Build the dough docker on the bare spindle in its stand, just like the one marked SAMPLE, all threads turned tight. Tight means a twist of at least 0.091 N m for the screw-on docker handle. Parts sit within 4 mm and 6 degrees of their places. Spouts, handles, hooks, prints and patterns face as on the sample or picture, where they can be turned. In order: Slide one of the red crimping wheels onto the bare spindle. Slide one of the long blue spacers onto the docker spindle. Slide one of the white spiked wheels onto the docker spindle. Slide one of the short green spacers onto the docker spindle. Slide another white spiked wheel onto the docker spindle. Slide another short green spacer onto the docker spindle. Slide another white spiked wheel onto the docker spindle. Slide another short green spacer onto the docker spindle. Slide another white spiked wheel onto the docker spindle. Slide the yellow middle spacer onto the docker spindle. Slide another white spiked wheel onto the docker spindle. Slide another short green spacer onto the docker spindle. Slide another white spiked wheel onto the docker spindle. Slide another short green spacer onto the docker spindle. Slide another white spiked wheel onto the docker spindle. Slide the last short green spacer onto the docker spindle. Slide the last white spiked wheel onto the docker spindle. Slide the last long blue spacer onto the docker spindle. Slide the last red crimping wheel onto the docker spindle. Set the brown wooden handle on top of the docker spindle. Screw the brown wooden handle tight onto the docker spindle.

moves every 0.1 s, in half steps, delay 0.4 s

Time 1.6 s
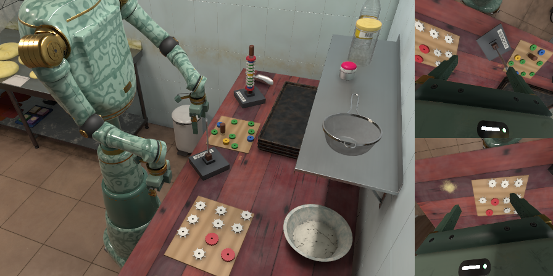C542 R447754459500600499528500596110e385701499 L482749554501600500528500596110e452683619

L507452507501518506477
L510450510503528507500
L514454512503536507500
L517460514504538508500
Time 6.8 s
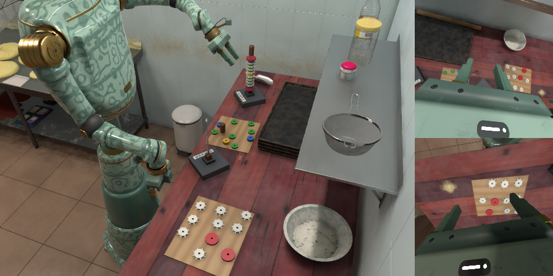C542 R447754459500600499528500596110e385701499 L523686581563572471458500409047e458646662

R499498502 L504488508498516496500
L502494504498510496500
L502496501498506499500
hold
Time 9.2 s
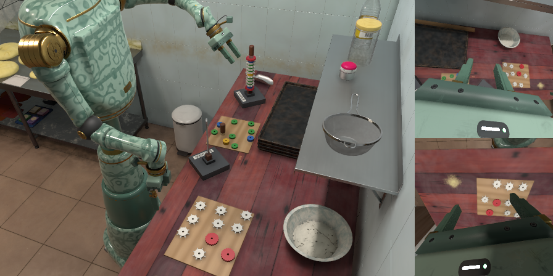C542 R445754454498600491511509599110e384701496 L524684582560571463448500415047e456644665

R485482444474438523500e484500477
R486478439472436527500e483500476
R487474438470432533500e479500474
R487470438470428540500e479500471
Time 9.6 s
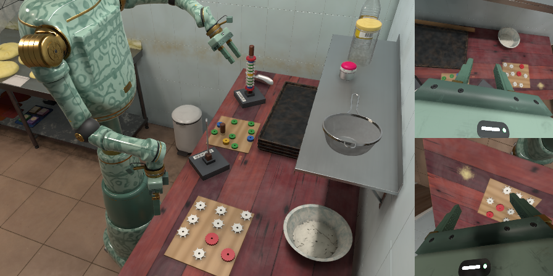C542 R443752446495597477481521596110e382702494 L524684582560571463448500415047e456644665

R489464439470424547500e477498470
R492458438467422555500e478498468
R495454441465422561500e477496467
R498450443463422567500e475496466
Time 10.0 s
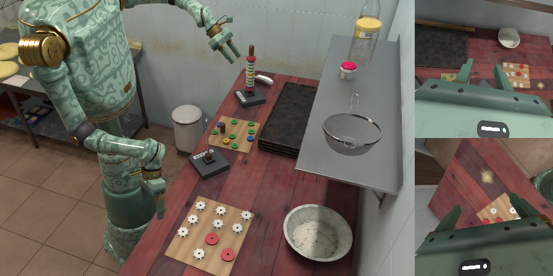C542 R440748434492589455436530571110e378702488 L524684582560571463448500415047e456644665

R502446448463422574500e473494465
R506444453460424582500e472492463
R508442460457428590500e473490462
R513440467454432595500e473488462
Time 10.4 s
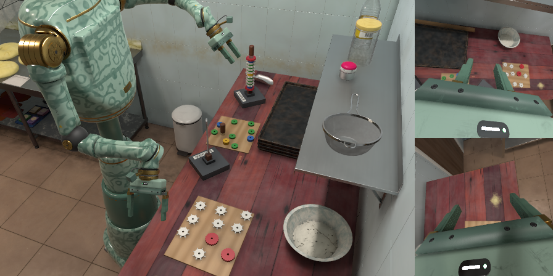C542 R438739421492572431402508519110e374701482 L524684582560571463448500415047e456644665

R517438475451434600500e470486462
R519440484447440605500e468484461
R522444493443446607500e471482461
R525446503439450609500e471480461
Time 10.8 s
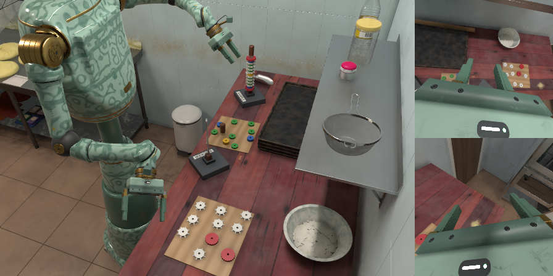C542 R440727411501543410424442471110e367699472 L524684582560571463448500415047e456644665

R528448512433456611500e471478461
R548434526419454610500
R589398547404446597500e487470452
R620372569399440576500e500470451
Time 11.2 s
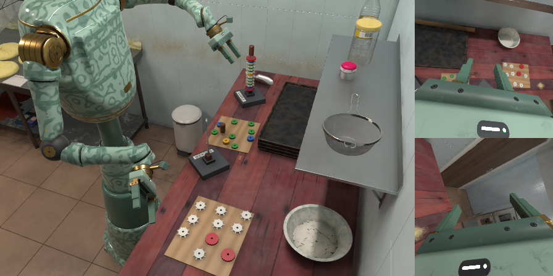C542 R443716408517517403489403480110e362696466 L524684582560571463448500415047e456644665

R625372586396440562500e509470452
R610390601394444555500e510468454
R588416612392450551500e508464457
R569440615388456546500e508464457
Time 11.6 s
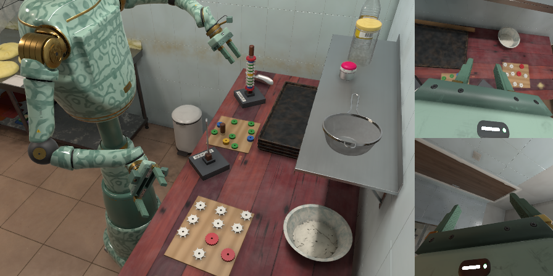C542 R458698415554483418558437551110e358690455 L524684582560571463448500415047e456644665

R551464613387460541500e507464459
R537488605386464538500e507464461
R523508594387466534500e506460463
R510524577389468530500e505460465
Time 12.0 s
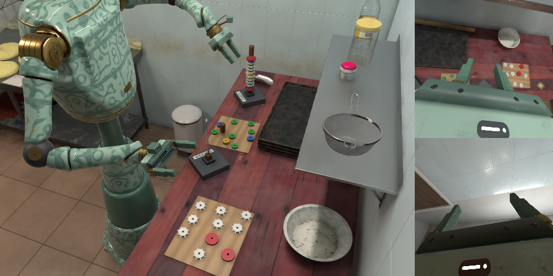C542 R477679433585467459545506589110e359685448 L524684582560571463448500415047e456644665

R498534559391470527500
R489542541395472525500e504462466
R482546522399474523500e503464471
R478548504403474521500e501464474
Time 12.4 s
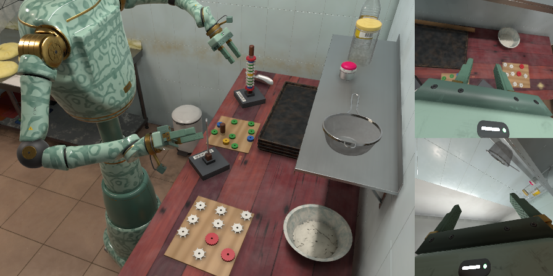C542 R486677457598484512508586551110e361676439 L524684582560571463448500415047e456644665

R475546490409476520500e502464477
R473542479416478520500e502466480
R473538469421480519500e501470481
R472532459427480518500e500472483
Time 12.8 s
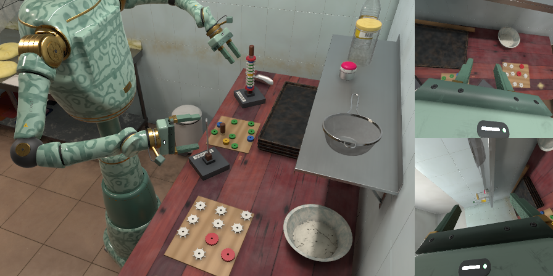C542 R484685464595515529489599487110e361671435 L524684582560571463448500415047e456644665

R474526457433482517500e500476486
R475518456441484515500e501478488
R476512457447486514500e500480490
R478508461454488514500e498484492
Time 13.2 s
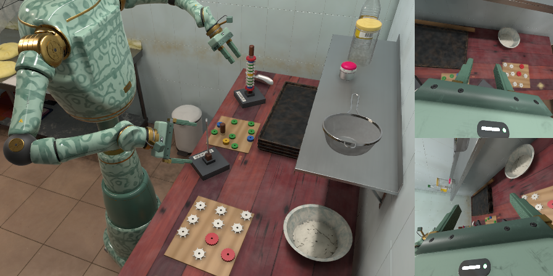C542 R478694460586545525484569430110e361664431 L524684582560571463448500415047e456644665

R482504463460492512500e499486494
R484502467469494510500e499488494
R487500474474494509500e501490496
R491500482481496506500
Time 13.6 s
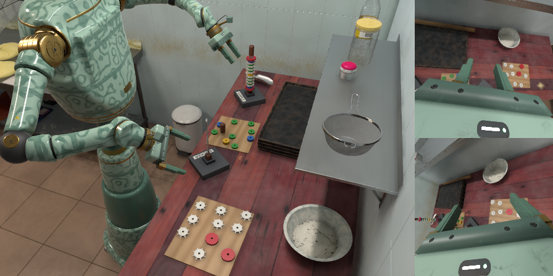C542 R473699451577563511488530405110e361660428 L524684582560571463448500415047e456644665

R494500488488498504500
R496500495
hold
hold
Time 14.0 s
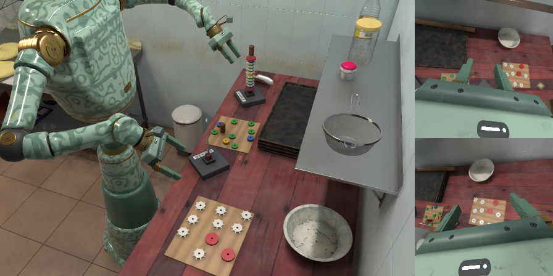C542 R469699443571570498493504400110e361657427 L524684582560571463448500415047e456644665

hold
B498501506
B493503521
B488506539
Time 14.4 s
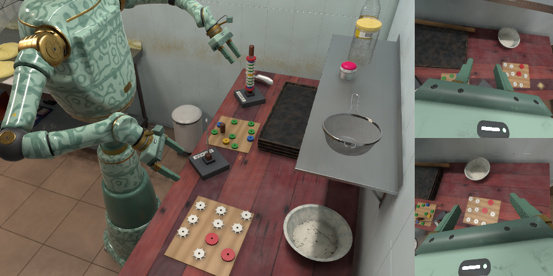C542 R469699442571571495493500400110e361656426 L524684582560571463448500415047e456644665

B484508552
B482508555
B484507548
B490505533
hold
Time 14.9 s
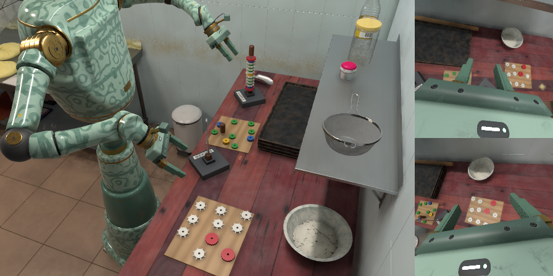C542 R474700448571571500499500400110e366656427 L521684590562571466452500412047e448644671

hold
hold
hold
hold
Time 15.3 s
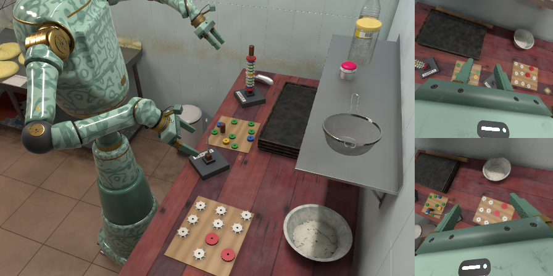C542 R481699469570571509512500401110e378656431 L508684616566570474465499406047e426644684

hold
hold
hold
hold
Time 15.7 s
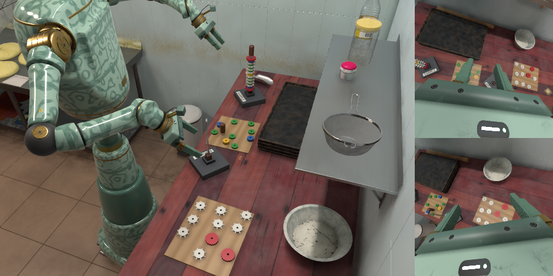C542 R482700467570571509513500401110e379656431 L510684615566571475465500406047e426644684

R500502500 L500502500
R498506503e501502498 L499506502e500508500
R498512503e503504495 L496514502e500516500
R500518500e503510495 L497520501e500524500
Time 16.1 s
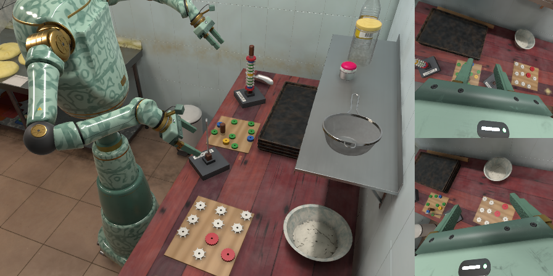C542 R482699468570571509513500401110e379656431 L509684615566571475465500406047e426644685

R501526498e503518495 L500526500e500530500
R501534498e502524497 L501532498e500536500
R499540502e502530497 L500540500e500540500
R499544502e501536498 L499546502e500544500
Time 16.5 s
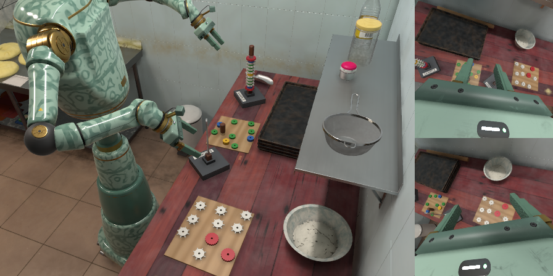C542 R482701468570571509513500401110e379657431 L509686615566571475465500406047e426646684

R497552501e501540498 L499552502e500548500
R500550500e501542498 L500550500e500550500
R500548500e501542498 L498548499e500548500
R500544500e501540498 L498546499e500546500
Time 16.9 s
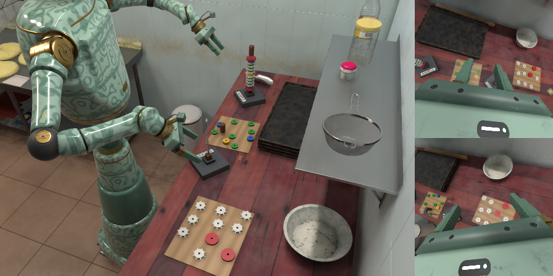C542 R482709468570571509513500401110e380664430 L509694615566571475465500406047e426655684

R498542499e501538498 L500542500e500544500
R497542501e501538498 L500542500e500544500
R499544502e501540498 L500542500e500544500
R500540500e501540498 L498540499e500542500
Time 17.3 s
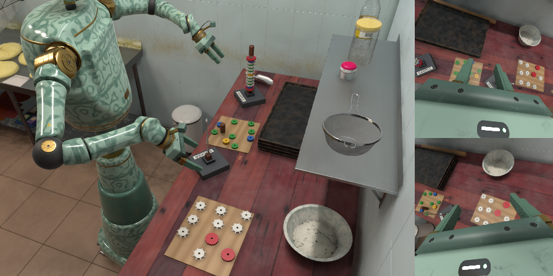C542 R482718468570571509513500401110e380671430 L509703615566571475465500406047e426663684

R500540500e501540498 L500540500e500542500
R500540500e501538498 L499540502e500542500
R500540500e501538498 L499540502e500542500
R500540500e501536498 L500540500e502542501
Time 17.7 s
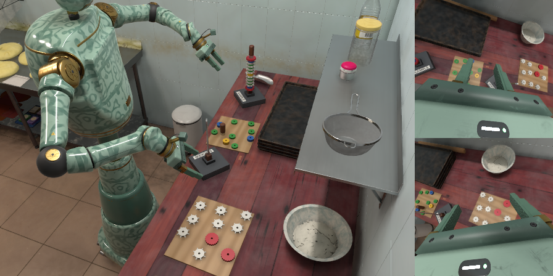C542 R482729468570571509513500401110e380681430 L509714615566571475465500406047e426674684

R499540502e501538498 L500542500e502542501
R500544500e501540498 L498544499e502544501
R498544499e501540498 L498544499e502544501
R498542499e501540498 L500542500e502544501
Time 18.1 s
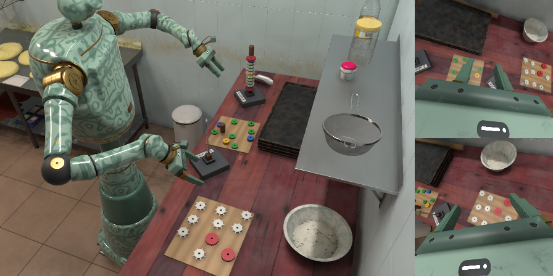C542 R482736468570571509513500401110e381687430 L509721615566571475465500406047e426681684

R500542500e501540498 L500542500e502544501
R500544500e503540499 L499544502e502546501
R500544500e502540497 L499544502e502546501
R499544502e502540497 L500544500e502546501
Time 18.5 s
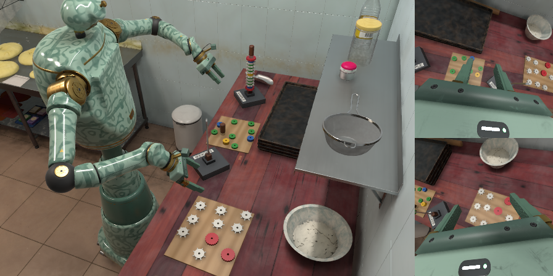C542 R482745468570571509513500401110e381695429 L509730615566571475465500406047e426690684

R499546502e501542498 L500546500e502546501
R500544500e501540498 L500544500e502544501
R500542500e502538497 L500540500e502542501
R500542500e502538497 L500542500e502544501
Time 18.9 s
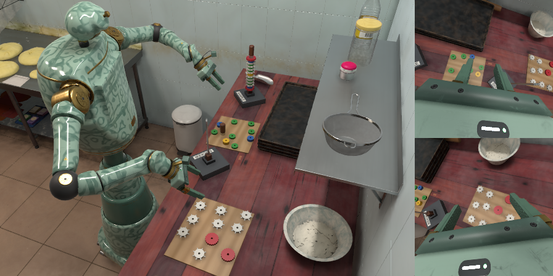C542 R482754468570571509512500401110e381703429 L509740615566571475465500406047e427699685

R498542499e502538497 L499542502e502544501
R498542499e502538497 L499542502e503544502
R499546502e504540498 L500544500e503546502
R499546502e504540498 L498546499e503546502
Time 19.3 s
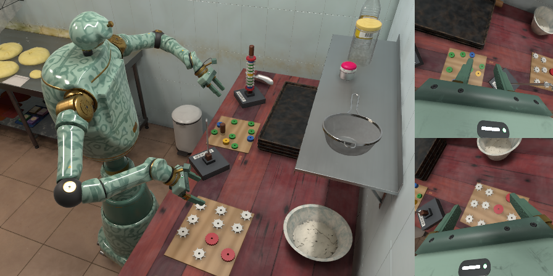C542 R482764468570571509513500401110e382712428 L509749615566571475465500406047e427708685

R500542500e504538498 L498544499e503544502
R500542500e504538498 L500542500e503544502
R500540500e504536498 L500540500e503544502
R500540500e502536497 L500540500e503544502
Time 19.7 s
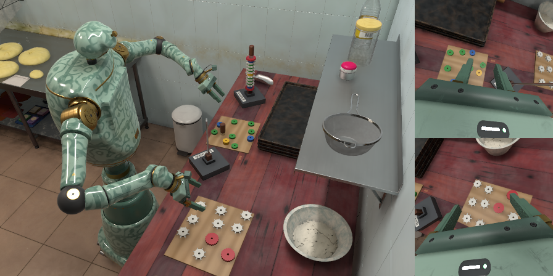C542 R482773468570571509512500401110e382720428 L509758615566571475465500406047e427718685

R500540500e502536497 L500542500e503542502
R498540499e502534497 L500540500e503540502
R498540499e505532496 L497538501e503540502
R500540500e505532496 L497538501e505542503
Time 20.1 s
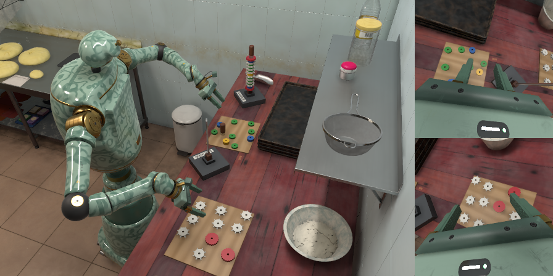C542 R482783468570571509512500401110e383729427 L509768615566571475465500406047e428729686

R499536502e505532496 L500538500e505542503
R499530502e503528495 L500532500e505540503
R500524500e503522495 L500524500e505532503
R500518500e502516497 L498516499e503524502
